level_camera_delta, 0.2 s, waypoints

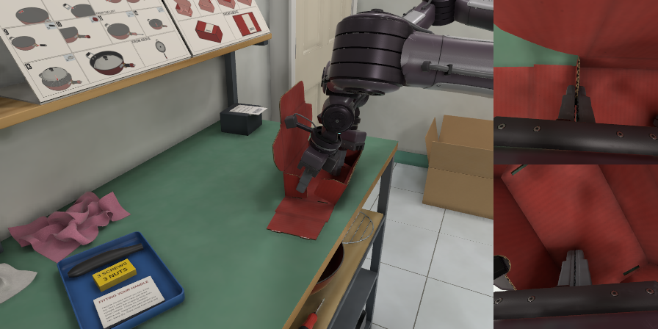R 217 495 935, -19 97 -17, -64 1 77, 0. L 113 471 818, -32 93 17, 46 0 89, 3. Base. Camera 512, -2 44 90, 100 5 0

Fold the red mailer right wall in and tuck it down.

R503478505499520498505 L500507501499501498497 B500500500
